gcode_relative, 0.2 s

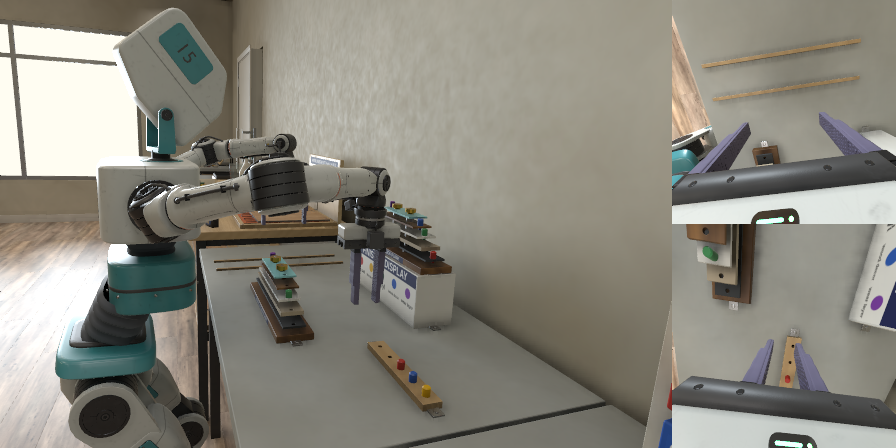R 465 -333 121, 0 0 -100, 100 -9 0, 39. L 469 268 179, 0 0 -100, 100 -9 0, 128. Base. Camera -3 -1174 477, 41 89 -20, 91 -41 4

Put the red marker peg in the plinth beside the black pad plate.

T1 G91 G1 X5.7 Y-45.2 Z-10.3
